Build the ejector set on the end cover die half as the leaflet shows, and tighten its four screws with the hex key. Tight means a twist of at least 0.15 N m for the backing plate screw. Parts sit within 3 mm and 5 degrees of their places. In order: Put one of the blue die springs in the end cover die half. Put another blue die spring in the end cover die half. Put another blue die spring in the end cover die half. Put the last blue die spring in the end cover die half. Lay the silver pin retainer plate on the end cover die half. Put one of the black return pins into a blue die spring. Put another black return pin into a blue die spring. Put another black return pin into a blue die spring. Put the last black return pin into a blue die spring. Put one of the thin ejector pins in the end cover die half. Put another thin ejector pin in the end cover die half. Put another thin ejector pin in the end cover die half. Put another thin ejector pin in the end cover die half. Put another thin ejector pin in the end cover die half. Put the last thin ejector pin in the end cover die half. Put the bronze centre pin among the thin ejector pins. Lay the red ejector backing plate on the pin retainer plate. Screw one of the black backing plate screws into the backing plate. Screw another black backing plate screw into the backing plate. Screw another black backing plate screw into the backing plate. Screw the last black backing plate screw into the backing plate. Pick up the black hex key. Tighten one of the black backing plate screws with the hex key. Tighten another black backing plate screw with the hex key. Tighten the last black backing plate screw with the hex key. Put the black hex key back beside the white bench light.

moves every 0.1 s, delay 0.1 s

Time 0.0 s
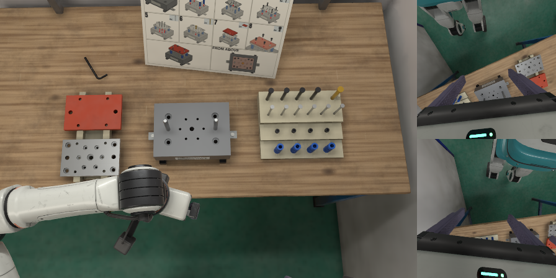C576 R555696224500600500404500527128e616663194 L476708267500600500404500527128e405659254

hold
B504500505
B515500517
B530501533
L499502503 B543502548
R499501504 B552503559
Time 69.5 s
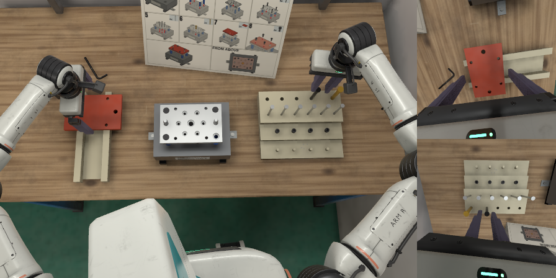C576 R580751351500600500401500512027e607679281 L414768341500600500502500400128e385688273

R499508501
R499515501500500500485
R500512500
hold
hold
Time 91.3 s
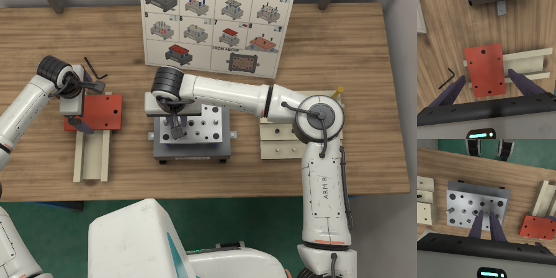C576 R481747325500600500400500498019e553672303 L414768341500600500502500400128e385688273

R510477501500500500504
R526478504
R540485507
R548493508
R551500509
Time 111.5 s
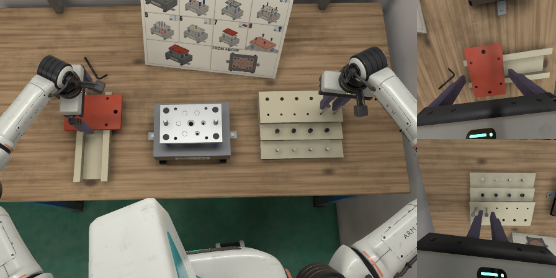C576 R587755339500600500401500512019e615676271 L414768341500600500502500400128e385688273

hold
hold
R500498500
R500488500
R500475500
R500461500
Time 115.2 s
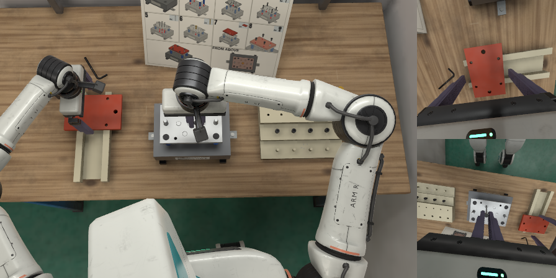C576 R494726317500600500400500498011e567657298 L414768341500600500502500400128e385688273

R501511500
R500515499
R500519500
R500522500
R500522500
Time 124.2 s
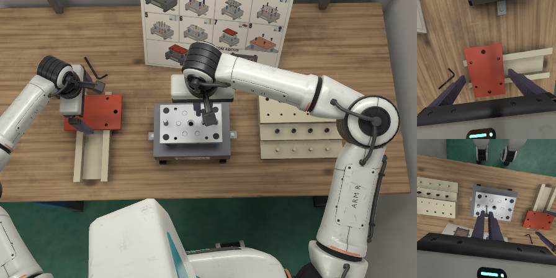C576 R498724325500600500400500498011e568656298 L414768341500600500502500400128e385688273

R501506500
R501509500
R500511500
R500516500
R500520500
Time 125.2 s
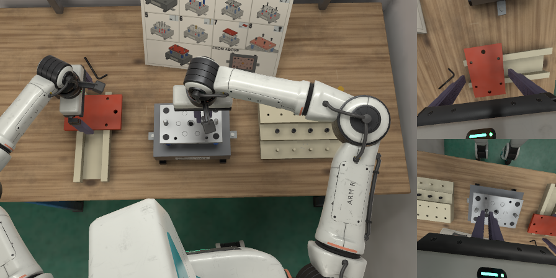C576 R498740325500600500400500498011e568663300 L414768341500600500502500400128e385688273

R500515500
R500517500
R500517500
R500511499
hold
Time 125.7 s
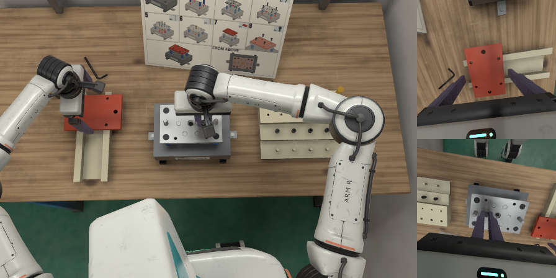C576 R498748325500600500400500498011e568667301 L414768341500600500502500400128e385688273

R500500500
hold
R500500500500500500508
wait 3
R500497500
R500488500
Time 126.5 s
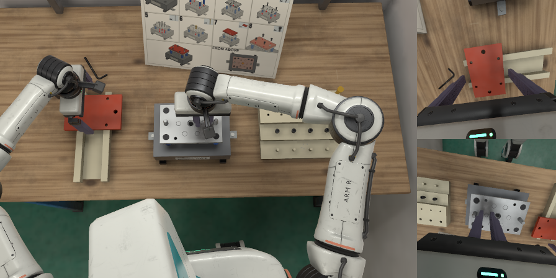C576 R498747325500600500400500498019e568667301 L414768341500600500502500400128e385688273

R503478501500500500510e502486497
R518477505500502500500
R535482510500504500500
R546491513499505500500
R550500514499506500500
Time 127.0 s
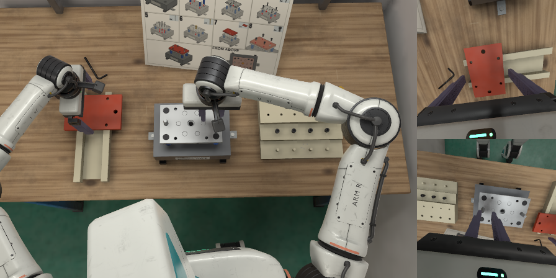C576 R508738328500600500400500502029e579663297 L414768341500600500502500400128e385688273

R551504514500507499500
R552505514500507499500e533503484
R553505515500506499500e531503483
R552505515500506500500e529506483
R552505514500506500500e525506484
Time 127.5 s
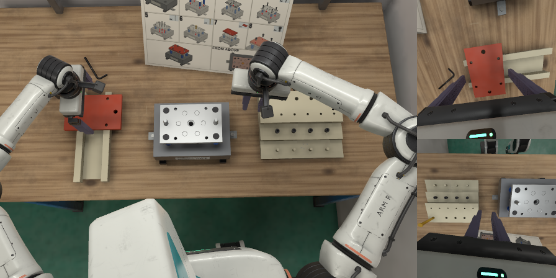C576 R537740335500600500401500514029e597666288 L414768341500600500502500400128e385688273

R552505514500506499500e522505484
R552505515500507499500e518505486
R551505515500507499500
R552505514500506499500
R552505514500506499500
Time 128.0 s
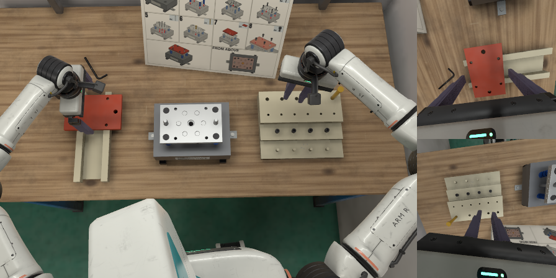C576 R565743343500600500403500526029e607669280 L414768341500600500502500400128e385688273

R552505514500506500500
R551505515501506500500
R547507514501506499500
R540509511500505499500
R525511507500503499500
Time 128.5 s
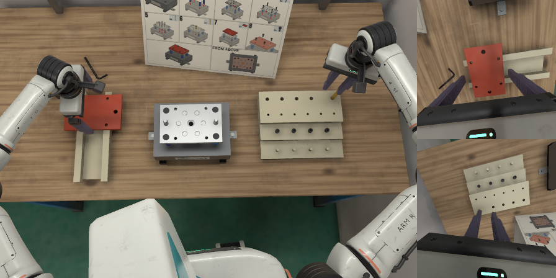C576 R592746350500600499407500537029e610673278 L414768341500600500502500400128e385688273

R511512504e499501500
R503509502501501499500
R500505501
R500502499500500500500
R500501500
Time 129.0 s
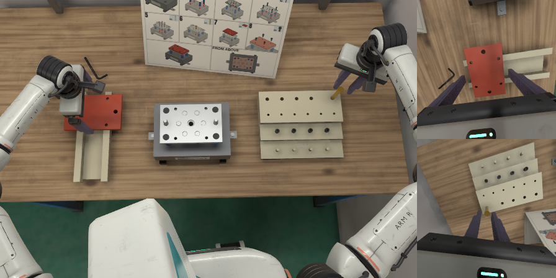C576 R597751352500600500408500539029e609673278 L414768341500600500502500400128e385688273

hold
R499500500
R499501500
R500507501
R499514501
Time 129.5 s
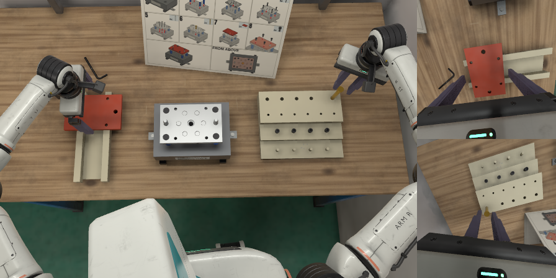C576 R597751352500600500408500539029e609674278 L414768341500600500502500400128e385688273

R499511501
hold
R500500500
R500500500500500500484
hold
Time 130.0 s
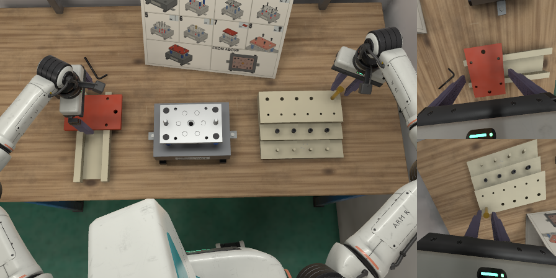C576 R596755352500600500408500539029e609675279 L414768341500600500502500400128e385688273

hold
hold
R500498500
R500488500500500500495
R500474500
R500459500
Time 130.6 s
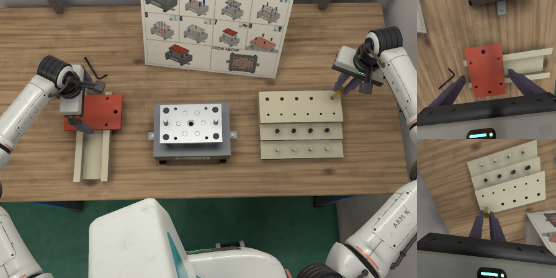C576 R597751352500600500408500539017e609673278 L414768341500600500502500400128e385688273

R497451499
R485454496500498500500
R470463492500496500500
R458476489500496500500e496486501
R450486487499495500500
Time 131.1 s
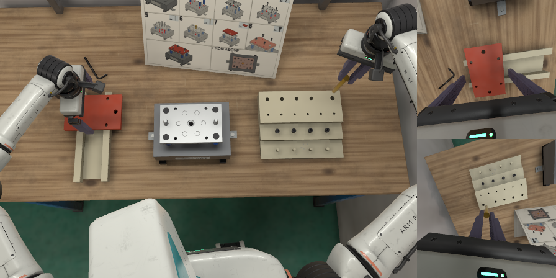C576 R588729350500600501406500535017e608665277 L414768341500600500502500400128e385688273

R448491486499494500500
R447491486500494501500
R447490486500494501500
R447490486499494500500
R447491486499494500500e480488513
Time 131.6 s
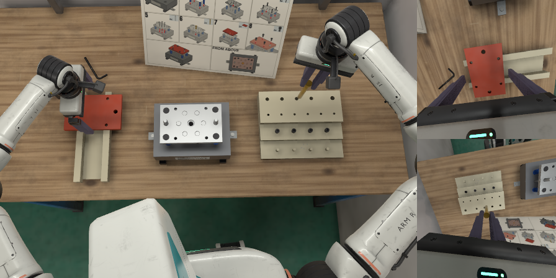C576 R556723342501600500403501524017e602661283 L414768341500600500502500400128e385688273

R447491486500494501500
R447490486500494501500
R447490486500494501500
R447491487500494500500
R448491487500494500500e467489513
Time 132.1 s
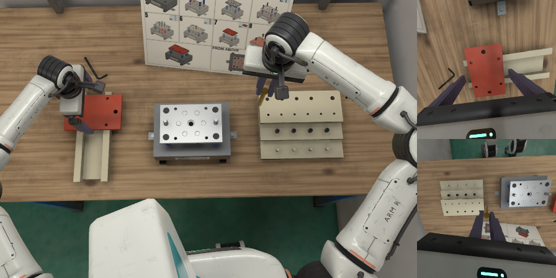C576 R530719335500600500401500514017e588656290 L414768341500600500502500400128e385688273

R448491486500494501500e465488512
R447492486500494501500e463491511
R447497486500494501500e461496511
R448503486500494501500e461498509
R457511489500495501500
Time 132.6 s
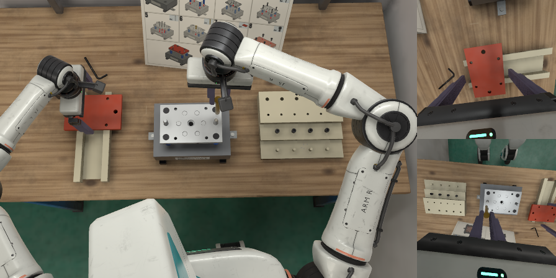C576 R501716328500600500400500503017e567652297 L414768341500600500502500400128e385688273

R468517492500496500500
R483517496
R494513498
R499508499
R500504500
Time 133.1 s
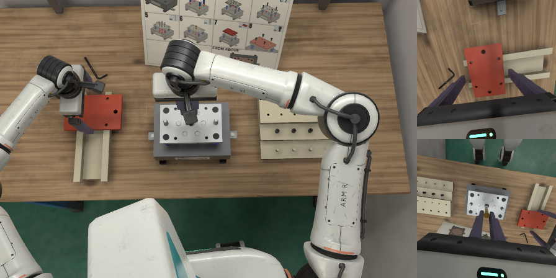C576 R489723325501600500400500498017e560655299 L414768341500600500502500400128e385688273

R501502501
hold
hold
hold
hold
R499503500
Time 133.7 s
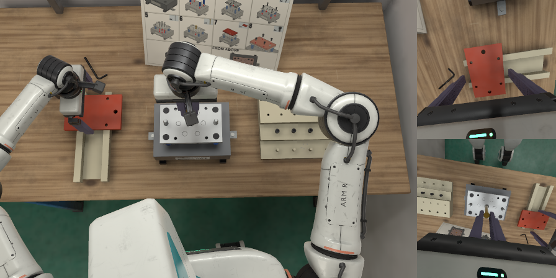C576 R490724325500600500400500498017e560655299 L414768341500600500502500400128e385688273

R499506499
R500509499
R500510500
R500515500
R500520500
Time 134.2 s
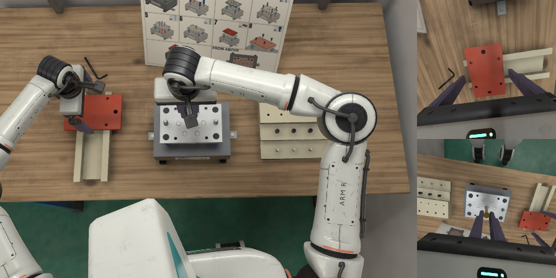C576 R489730325500600500400500498017e560658300 L414768341500600500502500400128e385688273

R501522500
R501520500
R500516500
R500513500
R500514499
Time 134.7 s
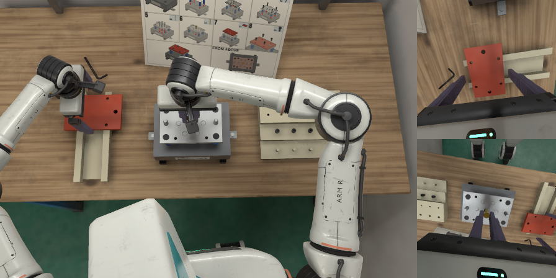C576 R490740325500600500400500498017e560663301 L414768341500600500502500400128e385688273

R500515500
R500517500
R500516500e499505501
R500510500e499500500
hold
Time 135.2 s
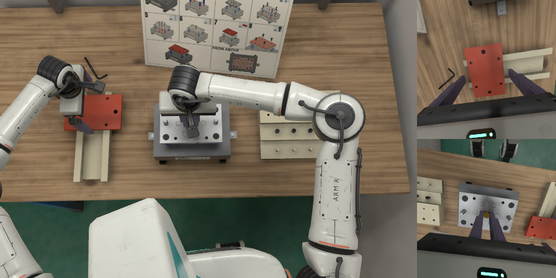C576 R490748325500600500400500498017e559666302 L414768341500600500502500400128e385688273

hold
hold
L500506500
L500512500
L501515499
L501514499
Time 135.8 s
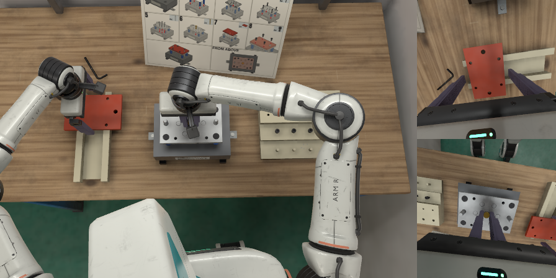C576 R490748325500600500400500498017e559665302 L414771341500600500502500400128e386690273

L501509499
hold
hold
R500500500500500500514 L500499500500500500469
R500500500500500500508
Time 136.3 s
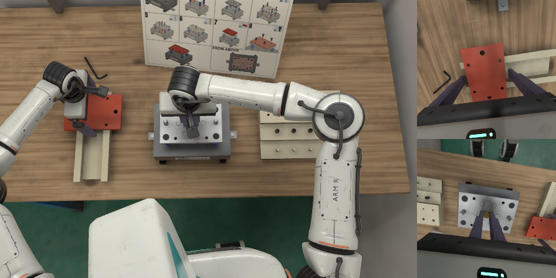C576 R490748325500600500400500498017e559665302 L415774341500600500502500400128e386691273

hold
hold
L500500500
hold
R500499500 L500498500
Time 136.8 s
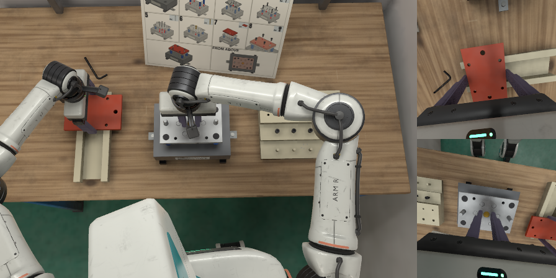C576 R490748325500600500400500498025e559665302 L414774341500600500502500400110e386691273

R500490500 L501489500
R503480500 L504477499
R518477499 L515462498500500500500
R535481499 L528452497
R546489500 L537449495
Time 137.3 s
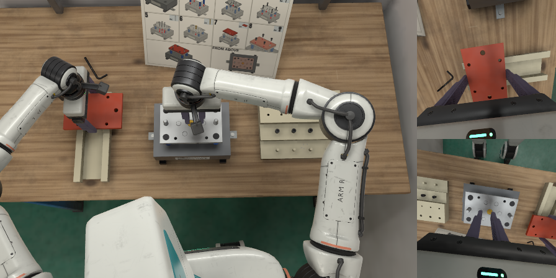C576 R499739325500600500400500498025e567661300 L422761339500600500502500400110e386686273

R550498500 L540453493
R551505500 L540458492e510481509
R550510500 L540461492e514483510
R547518500 L541463492e516483510
R544524500 L544466491e518483510
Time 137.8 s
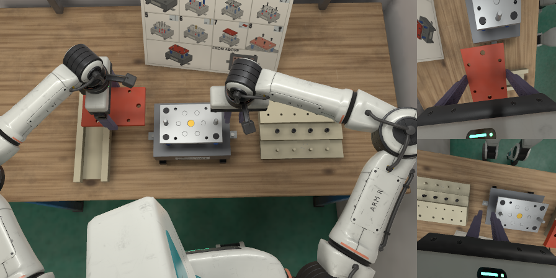C576 R526744325500600500400500498025e590663292 L444742335500600500502500400110e392677278

R543528500 L546474490e522487511
R541529500 L549479490e527491513
R541530500 L550487489e530492513
R540529501 L551490489e531494512
R534528500 L551492489e533497511
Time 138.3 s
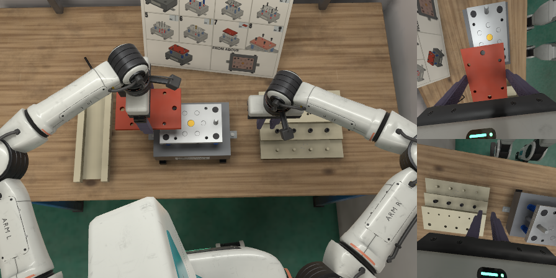C576 R548760326500600499400500498025e604672283 L471737329499600500502500400110e407673285

R527527499 L550492489e536495510
R516520500 L545494490e532497507
R507513500 L537497492e528498505
R501507500 L523502495e518501503
R499505499 L509505497e506504501
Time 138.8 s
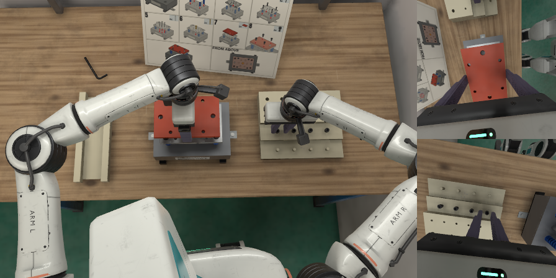C576 R554769326500600499400500498025e608676280 L490738325500600500502500400110e424673289

L501503499e500501500
L500500499e500499500
Le500500500
Le501497500
hold
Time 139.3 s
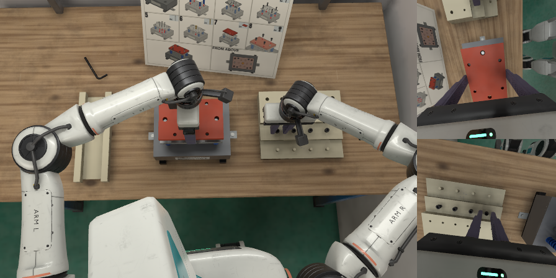C576 R553769326500600500400500498025e607676280 L490740325500600500502500400110e424674289

hold
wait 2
L500494499
R501499499
hold
R500499499 L500494499
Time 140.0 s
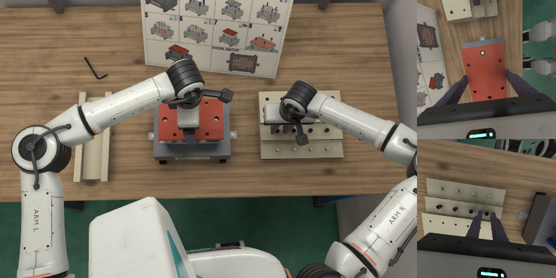C576 R554769326500600500400500498025e608676280 L490740324500600500502500400110e424674289

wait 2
L499497499
L499500500
L499504500
L500506499
L500507498
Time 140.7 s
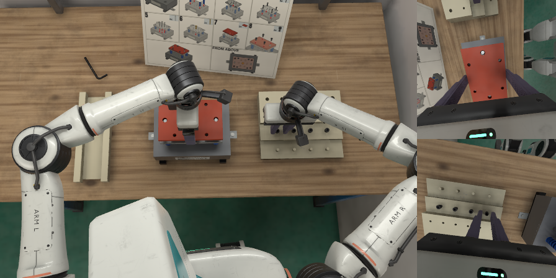C576 R554769326500600500400500498025e608676280 L490745325500600500502500400110e423676289

L500506499
L500503499
L500499499
hold
L500496499500500500500
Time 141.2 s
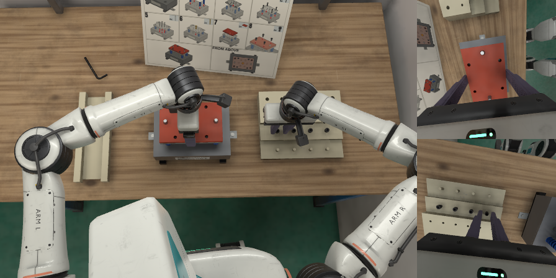C576 R554769326500600500400500498025e608676280 L490747325500600500502500400110e423678289

hold
hold
R499508500
R499515500500500500484 L500500499500500500518
R500511500
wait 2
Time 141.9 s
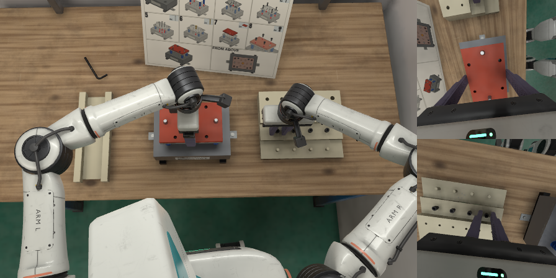C576 R553773326500600500400500498025e607678281 L490747325500600500502500400120e423678289

hold
hold
R500498500 L499499500
R500488500 L499489499
R499475500 L498478500500498500500
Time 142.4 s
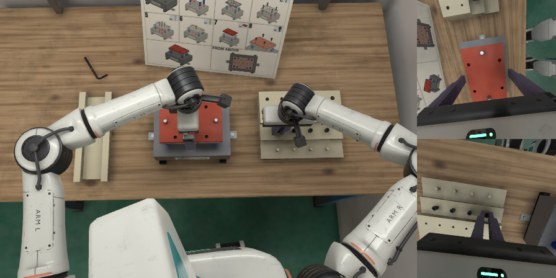C576 R553770326500600500400500498012e607677281 L489744324500600500502500400128e423677289

R496461500500499500500e504483495 L489473500500493500500
R491453501500497500500e500480498 L479474501500488500500
R476458503500491500500e489481508 L472482501500484500500
R461468504500486500500 L469491501500482500500
R453474506499484500500 L468495501499482500500
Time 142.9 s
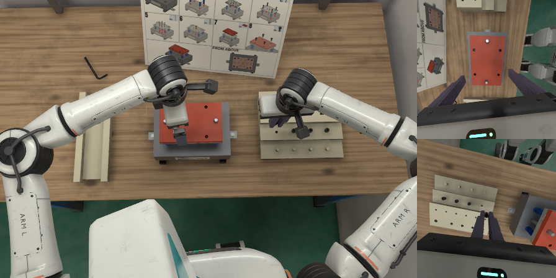C576 R543751327500600500401500486012e603668283 L478735325500600501525501403128e413671287

R451476506499483500500 L468495501499482500500
R451477505500482500500 L469495501500482500500
R451477505500482500500 L469495501500482500500
R450480506500483500500 L469495501500482500500
R449484506500482500500e456491516 L469495501499482500500
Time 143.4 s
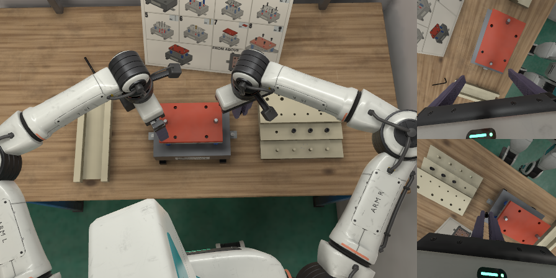C576 R514737331501600499413500451012e582663295 L460732326501600501559500419128e400670282

R448489506500482501500e455493513 L469495501499482500500
R447491506501482501500 L469495501500482501500
R447493506501481500500 L469496501500482501500
R449495506501481500500 L469496501500482500500
R457502505500485501500 L468495501500482500500
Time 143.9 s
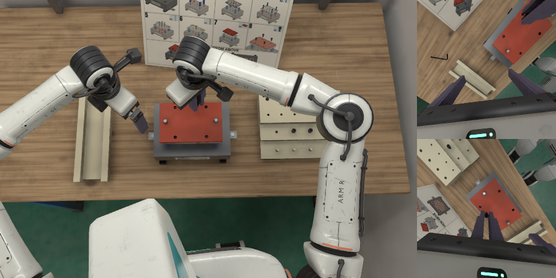C576 R486734334501600499435500424012e555662301 L442729326500600500583500444128e389669275

R467509504500489501500 L469495501500482500500
R482512503501494501500 L470495501499482500500
R494511501 L469495501499482500500
R499507500501499500500 L469495501500482501500e487494487
R500504500 L469495501500482501500
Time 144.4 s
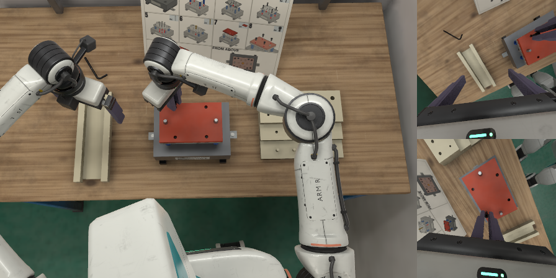C576 R479738335500600500441500419012e546666302 L427727327500600500596500473128e381668268

R500502501 L469495501500482500500
L470496501500483500500
L475497501500486500500
L482497501500490501500
L491498500500495501500
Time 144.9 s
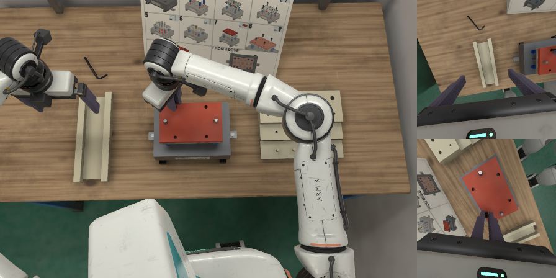C576 R479739335500600500441500419012e546666302 L413725328500600500600500502128e376668263

hold
hold
L500500500
hold
hold
R500501500 L500501501
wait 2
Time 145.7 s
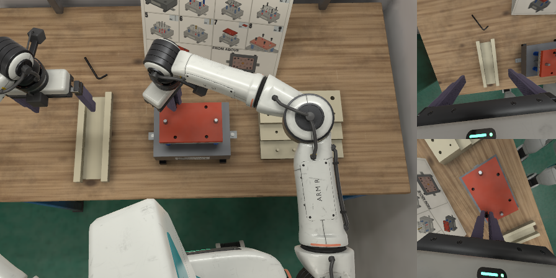C576 R479739335500600500441500419012e546667302 L412725328500600500600500502128e375668263

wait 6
R500503501
R501506501
R501507500
R500507500
R500507500
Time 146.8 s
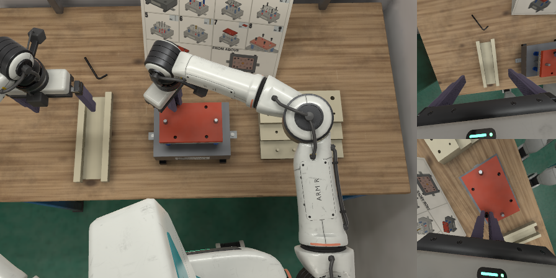C576 R479742335500600500441500419012e546668302 L412725328500600500600500502128e375668263

R500507500
hold
hold
hold
R500501500500524500500
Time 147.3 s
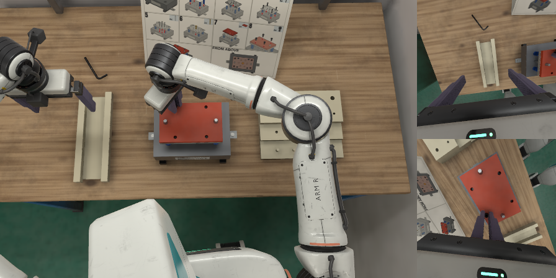C576 R479743335500600500441500419012e546669302 L412725328500600500600500502128e375668263

R500501500500547500500e500495499
R500501500500554500500
R500501500500555500500
R500501500500555500500
R500501500500555500500e498494499
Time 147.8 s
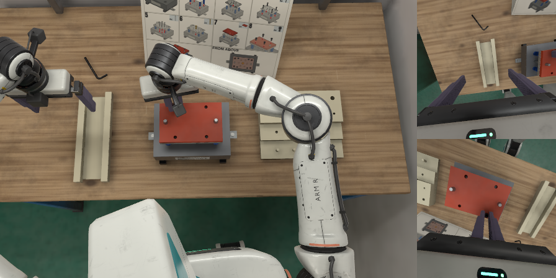C576 R479744335500600500400500502012e546667302 L412725328500600500600500502128e375668263

R500501500500555500500
R500501500500555500500
R500501501500555500500
R500501501500555500500e497492498
R500501501500555500500
